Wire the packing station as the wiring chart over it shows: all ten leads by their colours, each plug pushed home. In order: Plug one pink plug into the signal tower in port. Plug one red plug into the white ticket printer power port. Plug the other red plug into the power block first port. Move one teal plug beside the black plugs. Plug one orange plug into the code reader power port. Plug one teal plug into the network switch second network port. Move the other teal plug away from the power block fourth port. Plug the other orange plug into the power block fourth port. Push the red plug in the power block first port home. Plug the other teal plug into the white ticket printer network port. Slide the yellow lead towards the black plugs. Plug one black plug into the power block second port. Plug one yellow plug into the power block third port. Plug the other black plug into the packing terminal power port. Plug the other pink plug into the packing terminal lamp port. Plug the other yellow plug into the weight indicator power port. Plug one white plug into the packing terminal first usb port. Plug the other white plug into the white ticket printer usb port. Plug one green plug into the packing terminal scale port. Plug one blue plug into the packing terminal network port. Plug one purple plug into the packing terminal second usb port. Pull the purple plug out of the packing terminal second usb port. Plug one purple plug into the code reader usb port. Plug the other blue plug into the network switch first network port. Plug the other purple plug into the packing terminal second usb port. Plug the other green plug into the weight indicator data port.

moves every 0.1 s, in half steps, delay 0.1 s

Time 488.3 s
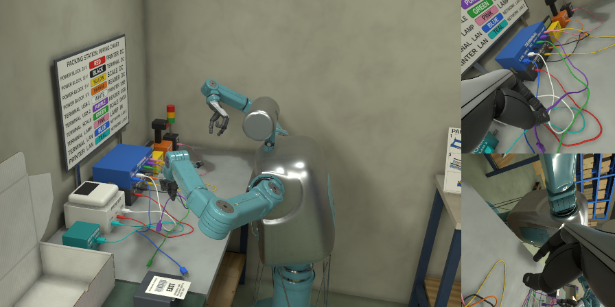C523 R493689752469582452584500446015t515526624i515568625m506544574e547678789 L458699624513599511566500425000t515460625i517450625m507455563e496668537

L541476565502492500500e480452533
L542496571502492500500
L542510573500490500500
L543516575500490500500
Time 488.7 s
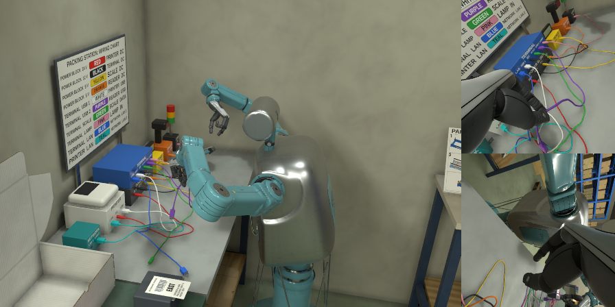C523 R493689752469582452584500446015t515526624i515568625m506544574e548678788 L467696639512599512570500429000t515460625i517450625m507455563e491658546

L540520573502492500500
L538526570502492500500e474456567
L532538565502492500500e474460571
L528544562500492500500e470470572
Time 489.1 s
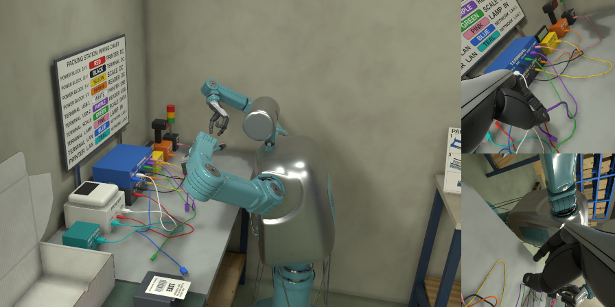C523 R493689752469582452584500446015t515526624i515568625m506544574e548678788 L474700652512599513574500433000t515460625i517450625m507455563e486651556

L524550556500494500500e469480574
L522554555502496500500e472486578
L522554555502494500500e470492580
L522552553
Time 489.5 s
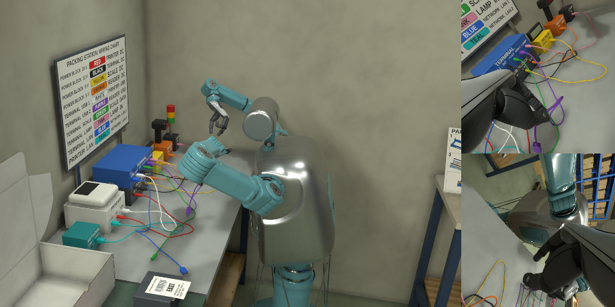C523 R493689752469582452584500446015t515526624i515568625m506544574e547678789 L480710665511599513577500437000t515460625i517450625m507455563e480646572

L519550551500496500500
L516548548500496500500
L516544546502496500500
L513542542
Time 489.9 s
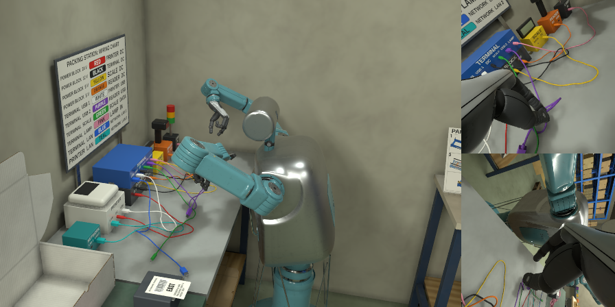C523 R493689752469582452584500446015t515526624i515568625m506544574e547678789 L484722677511599513580499439000t515460625i517450625m507455563e473648593

L513542542500498500500
L513542542500496500500e494516569
L515540540e495520562
L512536536e495526554
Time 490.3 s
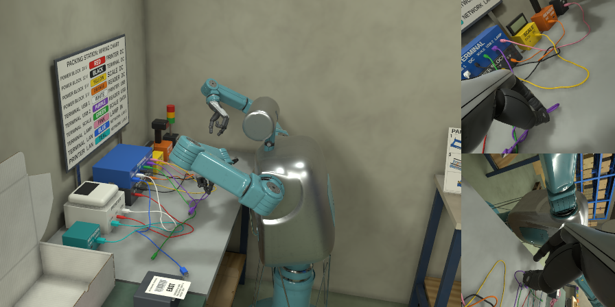C523 R493689752469582452584500446015t515526624i515568625m506544574e547678789 L487730685511598514581499441000t515460625i517450625m507455563e471652604

L510528528e497524542
L506518519500498500500e500512529
L502508510
hold
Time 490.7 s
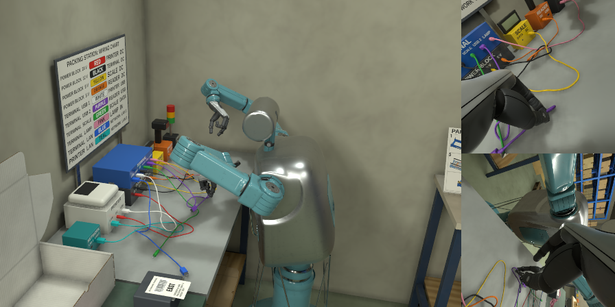C523 R493689752469582452584500446015t515526624i515568625m506544574e547678788 L489736691511598514582499442000t515460625i517450625m507455563e471656614

hold
L500502500
hold
hold
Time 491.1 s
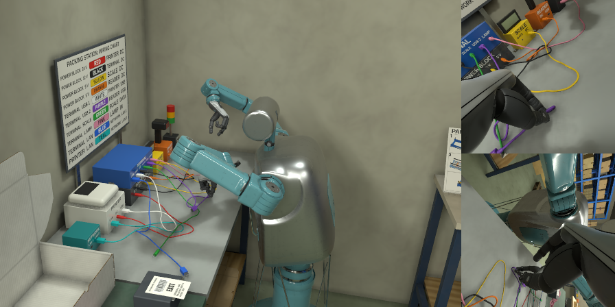C523 R493689752469582452584500446015t515526624i515568625m506544574e547678788 L489736691511598514582499442000t515460625i517450625m507455563e470656614

hold
L499490494498500498500
L496476489494498493500
L491456479491498488500
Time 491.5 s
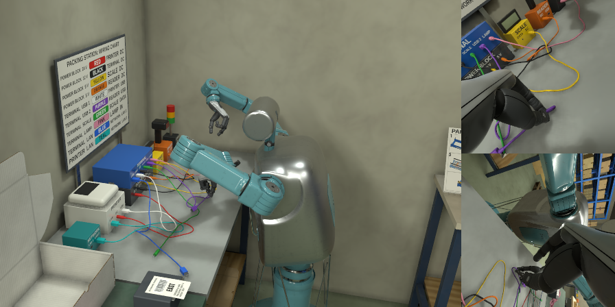C523 R493689752469582452584500446015t515526624i515568625m506544574e548678789 L489735690512599513582498442000t515460625i517450625m507455563e471655613

L490440472488496482500
L491430467485494479500
L490428465485494477500
L494430462484496473500
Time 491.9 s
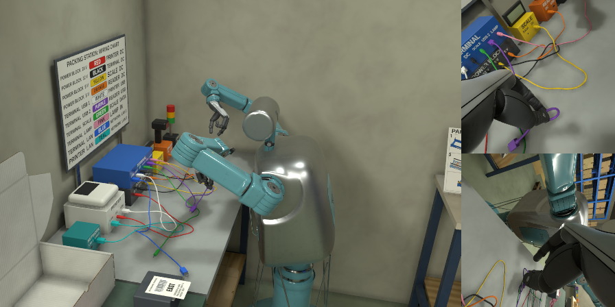C523 R493689752469582452584500446015t515526624i515568625m506544574e548678789 L487720683526596504582479447000t515460625i517450625m507455563e473648601

L498436462482496471500
L502442463481494469500
L507450464481494469500e502498483
L510470469481494469500e501500494
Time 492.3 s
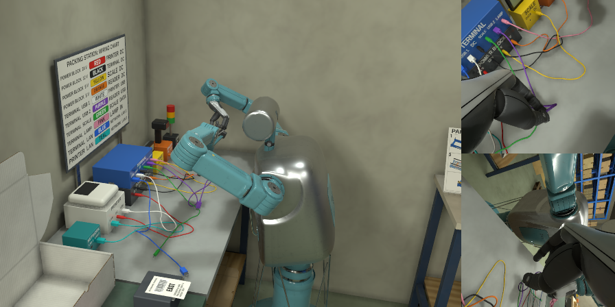C523 R493689752469582452584500446015t515526624i515568625m506544574e548678789 L488709676544590495578459453000t515460625i517450625m507455563e473648595

L512492481481494469500
L516524497482494471500
L519550510484496475500
L521562520490496480500
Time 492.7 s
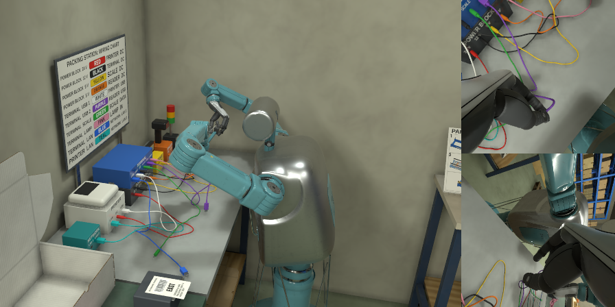C523 R493689752469582452584500446015t515526624i515568625m506544574e548678789 L492710673564575485567436464000t515460625i517450625m507455563e470652598

L520564524493496485500
L516560527496498491500
L513558530
L511554534e497522542
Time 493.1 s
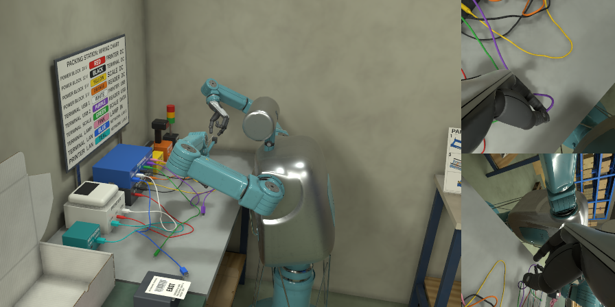C523 R493689752469582452584500446015t515526624i515568625m506544574e547678788 L496722678570569483562429467000t515460625i517450625m507455563e468658604

L511552534e501516545
L511550532
L510546528
L507534521
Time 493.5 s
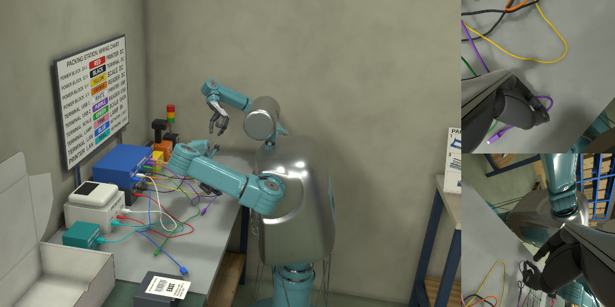C523 R493689752469582452584500446015t515526624i515568625m506544574e548677788 L498733685570569483562429467000t515460625i517450625m507455563e467663613

L505522513
L502510508
hold
hold
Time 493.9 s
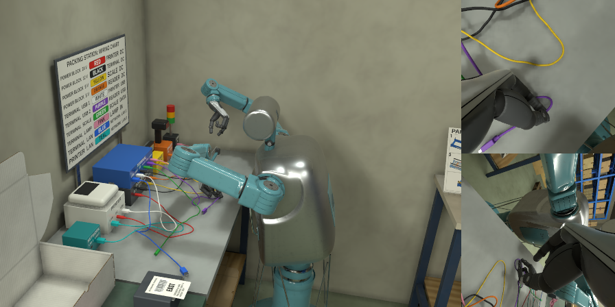C523 R493689752469582452584500446015t515526624i515568625m506544574e548677788 L499737687570570483563429467000t515460625i517450625m507455563e467666617

hold
L500500500503500503500
L500500500506502507500
L500498500513504514500
L500496500520508518500
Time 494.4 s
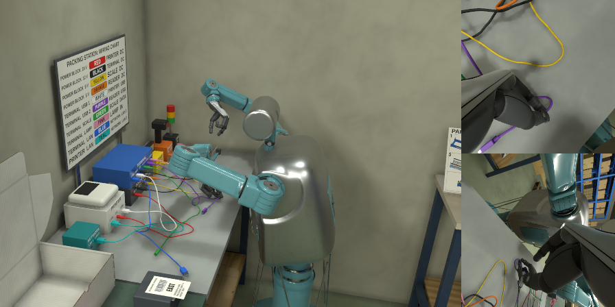C523 R493689752469582452584500446015t515526624i515568625m506544574e548677788 L499737687568572484564431465000t515460625i517450625m507455563e468665617

L500496500523508522500
L500498500525510521500
L502498500527510521500
L500498498529510518500e504476471
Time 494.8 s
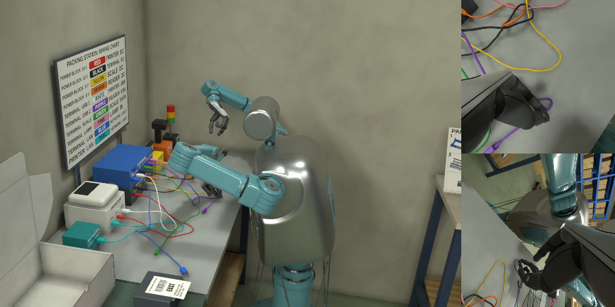C523 R493689752469582452584500446015t515526624i515568625m506544574e548677788 L499737688556583493570448451000t515460625i517450625m507455563e468661612

L500498498530512518500
L500500498530514516500
L502500500530514516500
L502500500530514514500
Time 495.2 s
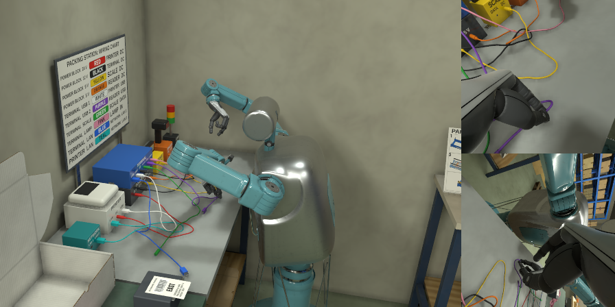C523 R493689752469582452584500446015t515526624i515568625m506544574e548678789 L498736688544589507571470436000t515460625i517450625m507455563e468658606

L500500498532514514500
L498500498534514513500
L498502498533516511500
L498502498533516509500
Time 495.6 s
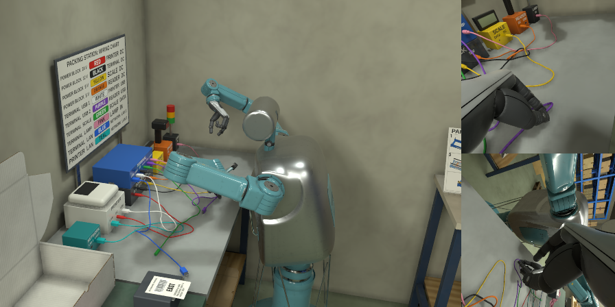C523 R493689752469582452584500446015t515526624i515568625m506544574e548678789 L498736688537590524566493425000t515460625i517450625m507455563e465665598

L498502498533516509500
L498502500530516508500t501484495
L500502500522514506500
L498502500515508503500
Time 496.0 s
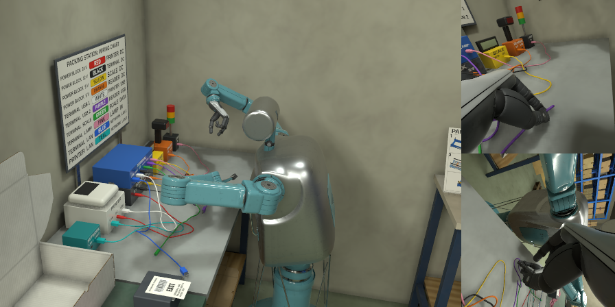C523 R493689752469582452584500446015t515526624i515568625m506544574e548678789 L498737689535585540556516419000t515460625i517450625m507455563e462680587

L498500500509504502500
hold
hold
hold
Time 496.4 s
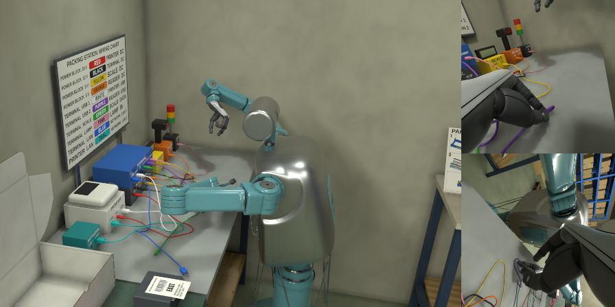C523 R493689752469582452584500446015t515526624i515568625m506544574e548678789 L497737689535583544552522418000t515459625i517449625m507455563e463685584

L503502505e498494511
L507500513e496496521
L513500524
L515500530
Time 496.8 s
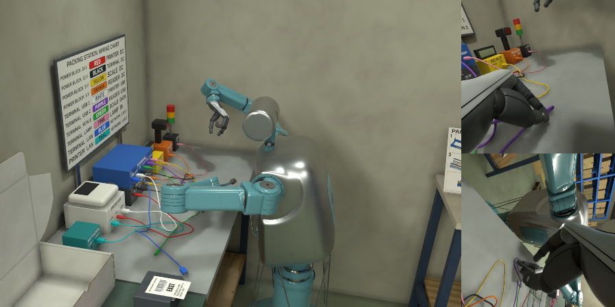C523 R493689752469582452584500446015t515526624i515568625m506544574e547678789 L498737691535583544552522418000t515459625i517449625m507455563e462685587

L514500526
L510500518
L504500511
hold
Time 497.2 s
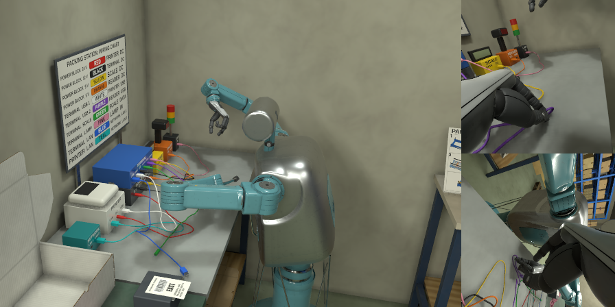C523 R493689752469582452584500446015t515526624i515568625m506544574e547678789 L501737696535583544552522418000t515459625i517449625m507455563e461686593

L500500500
hold
hold
hold
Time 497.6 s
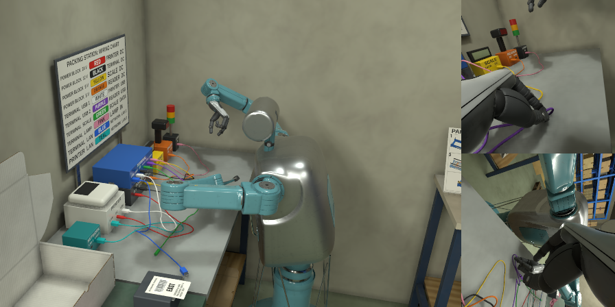C523 R493689752469582452584500446015t515526624i515568625m506544574e547678789 L501737696535583544552522418000t515459625i517449625m507455563e461686593

hold
hold
hold
hold
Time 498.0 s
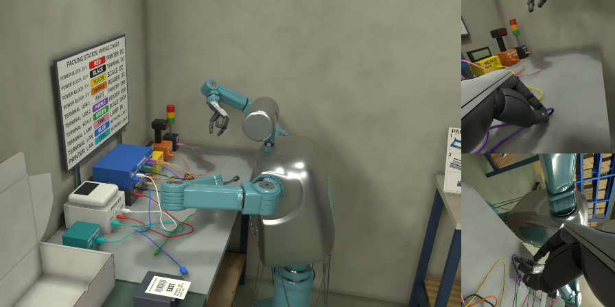C523 R493689752469582452584500446015t515526624i515568625m506544574e547678789 L501737696535583544552522418000t515459625i517449625m507455563e461686593

hold
hold
hold
hold
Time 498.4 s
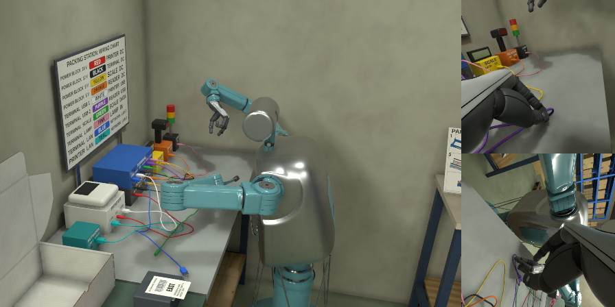C523 R493689752469582452584500446015t515526624i515568625m506544574e547678789 L501737696535583544552522418000t515459625i517449625m507455563e461686593

L502500500498496498500
L502500500495492497500
L504500499490486494500
L504502499486480491500
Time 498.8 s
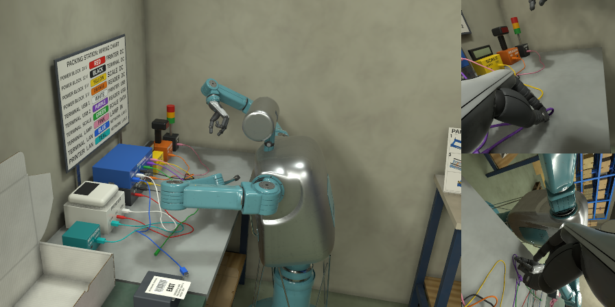C523 R493689752469582452584500446015t515526624i515568625m506544574e547678789 L501737696535583544555520419000t515459625i517449625m507455563e461686593

L504502501485476487500e503482534
L504502501484472485500
L504502499484472485500
L506504499484472485500
